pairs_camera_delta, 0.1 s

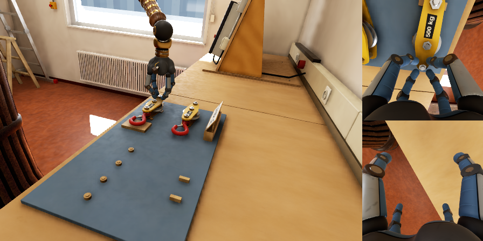R -435 115 57, -8 88 46, 2 46 -89, 195, tips 0 -110 179, 109 0 179, 0 109 179, -109 0 179. L -99 -123 1040, -9 88 47, -81 21 -55, 33, tips 0 26 178, 27 0 178, 0 -27 179, -27 0 179. Base. Camera 1416, 8 -88 -47

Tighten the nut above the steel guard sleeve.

R: position x=+0 y=+0 z=+0 index index_x=+0 index_y=+0 index_z=+0 middle middle_x=+0 middle_y=+0 middle_z=+0 | L: position x=+0 y=+0 z=+0 rotation rx=+1.8 ry=-20.4 rz=-11.5 grip=+1 thumb thumb_x=+0 thumb_y=+1 thumb_z=+0 index index_x=+0 index_y=+0 index_z=+0 middle middle_x=+0 middle_y=+0 middle_z=+0 ring ring_x=+0 ring_y=+0 ring_z=+0 | base forward=+0 left=+0 turn_left=+0.0
